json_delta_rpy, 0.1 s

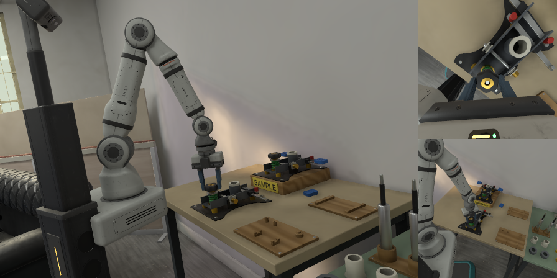R 279 -220 90, 0 0 -100, 41 -91 0, 50. Base. Camera -601 -961 417, 77 63 -13, 61 -78 -14

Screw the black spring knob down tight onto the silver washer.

{"arm": {"rotation": {"roll": 0.0, "pitch": 0.0, "yaw": -11.9}, "grip": 0.36}}
